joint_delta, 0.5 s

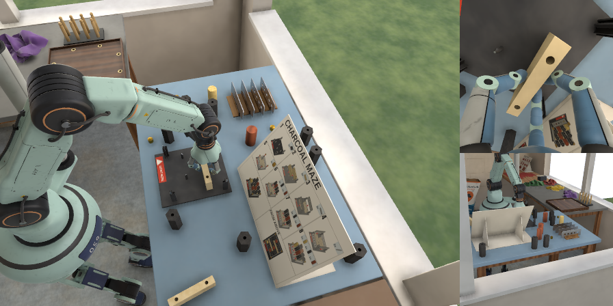R joints -33 24 102 -5 47 11, 393 268 66, -3 2 -100, 91 42 -2, 21, tips 0 -24 147, 14 8 144, -14 8 144. Torso joints 238. Base. Camera 540 -223 932, -8 54 -84, 99 16 1

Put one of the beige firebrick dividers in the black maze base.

R501514507498478501482t500511495i494496496m506496496
